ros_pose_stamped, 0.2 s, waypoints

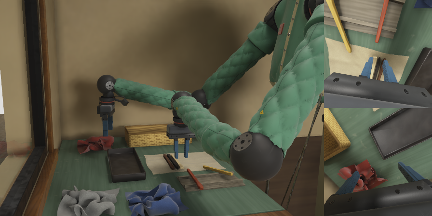R 854 -198 112, 0 0 -100, 0 100 0, 110. L 531 -1 67, 0 0 -100, 98 21 0, 28. Base. Camera 599 1159 467, 1 -98 -18, -100 -1 1
right_pose: {position: {x: 0.8542, y: -0.1984, z: 0.1120}, orientation: {x: 0.000, y: -1.000, z: 0.000, w: 0.001}}
right_gripper: {position: 0.1100}
left_pose: {position: {x: 0.5313, y: -0.0011, z: 0.0666}, orientation: {x: 0.627, y: 0.779, z: 0.001, w: 0.000}}
left_gripper: {position: 0.0284}
base: {forward: 0.0000, left: 0.0000, turn_left: 0.000}

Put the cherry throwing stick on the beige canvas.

right_pose: {position: {x: 0.8544, y: -0.1983, z: 0.1118}, orientation: {x: 0.000, y: -1.000, z: 0.001, w: 0.001}}
left_pose: {position: {x: 0.5146, y: 0.0481, z: 0.0666}, orientation: {x: 0.618, y: 0.786, z: 0.002, w: 0.000}}
base: {forward: 0.0000, left: -0.0004, turn_left: 0.000}
